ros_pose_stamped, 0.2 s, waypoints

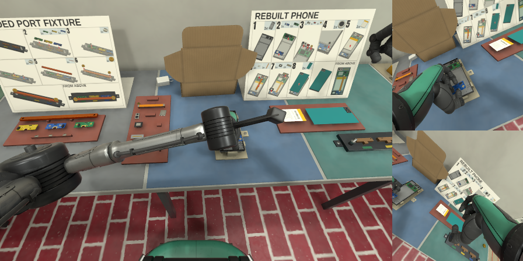R 434 -358 290, -1 0 -100, 98 17 -1, 24, tips 17 20 106, 16 73 108, 6 44 74, -10 40 66, -21 39 59. L 425 -110 68, -3 -32 -95, -100 -5 4, 7, tips 17 -31 106, 18 -63 108, 6 -44 68, -10 -41 61, -21 -40 55. Base. Head 0 45. Camera 140 0 493, 60 0 -80, 0 -100 0
right_pose: {position: {x: 0.4338, y: -0.3576, z: 0.2905}, orientation: {x: -0.643, y: -0.766, z: 0.002, w: 0.004}}
right_gripper: {position: 0.0236}
right_thumb: {thumb_x: 0.0170, thumb_y: 0.0198, thumb_z: 0.1063}
right_index: {index_x: 0.0164, index_y: 0.0734, index_z: 0.1077}
right_middle: {middle_x: 0.0062, middle_y: 0.0435, middle_z: 0.0742}
right_ring: {ring_x: -0.0098, ring_y: 0.0401, ring_z: 0.0659}
right_little: {little_x: -0.0211, little_y: 0.0390, little_z: 0.0593}
left_pose: {position: {x: 0.4255, y: -0.1105, z: 0.0679}, orientation: {x: 0.716, y: -0.679, z: 0.102, w: 0.128}}
left_gripper: {position: 0.0074}
left_thumb: {thumb_x: 0.0172, thumb_y: -0.0307, thumb_z: 0.1062}
left_index: {index_x: 0.0178, index_y: -0.0626, index_z: 0.1077}
left_middle: {middle_x: 0.0065, middle_y: -0.0436, middle_z: 0.0683}
left_ring: {ring_x: -0.0096, ring_y: -0.0409, ring_z: 0.0610}
left_little: {little_x: -0.0212, little_y: -0.0403, little_z: 0.0553}
base: {forward: 0.0000, left: 0.0000, turn_left: 0.000}
head: {pan: 0.000, tilt: 0.785}

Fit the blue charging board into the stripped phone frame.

right_pose: {position: {x: 0.4341, y: -0.3572, z: 0.2900}, orientation: {x: -0.643, y: -0.766, z: 0.002, w: 0.004}}
right_gripper: {position: 0.0242}
right_thumb: {thumb_x: 0.0170, thumb_y: 0.0199, thumb_z: 0.1063}
right_index: {index_x: 0.0165, index_y: 0.0739, index_z: 0.1077}
right_middle: {middle_x: 0.0062, middle_y: 0.0436, middle_z: 0.0734}
right_ring: {ring_x: -0.0099, ring_y: 0.0400, ring_z: 0.0656}
right_little: {little_x: -0.0208, little_y: 0.0390, little_z: 0.0593}
left_pose: {position: {x: 0.4268, y: -0.1100, z: 0.0480}, orientation: {x: 0.715, y: -0.680, z: 0.101, w: 0.127}}
left_gripper: {position: 0.0055}
left_thumb: {thumb_x: 0.0169, thumb_y: -0.0307, thumb_z: 0.1060}
left_index: {index_x: 0.0178, index_y: -0.0598, index_z: 0.1064}
left_middle: {middle_x: 0.0064, middle_y: -0.0437, middle_z: 0.0689}
left_ring: {ring_x: -0.0098, ring_y: -0.0401, ring_z: 0.0617}
left_little: {little_x: -0.0209, little_y: -0.0403, little_z: 0.0552}
base: {forward: 0.0004, left: -0.0003, turn_left: 0.000}
head: {pan: 0.001, tilt: 0.783}
